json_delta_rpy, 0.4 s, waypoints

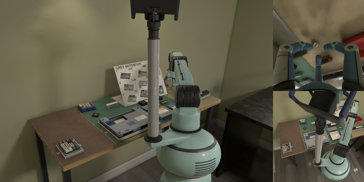R 637 -271 895, -1 0 -100, -62 -78 0, 32, tips 0 -24 133, 21 12 133, -21 12 132. Base. Camera -958 622 1617, 86 -32 -39, -33 -94 3

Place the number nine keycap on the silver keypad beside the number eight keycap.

{"arm": {"position": {"x": -3.3, "y": 9.9, "z": -40.0}, "rotation": {"roll": -0.1, "pitch": -0.3, "yaw": -1.4}, "thumb": {"thumb_x": 0.0, "thumb_y": 0.1, "thumb_z": 0.0}, "index": {"index_x": -0.1, "index_y": 0.2, "index_z": -0.3}, "middle": {"middle_x": 0.3, "middle_y": 0.4, "middle_z": -0.3}}}
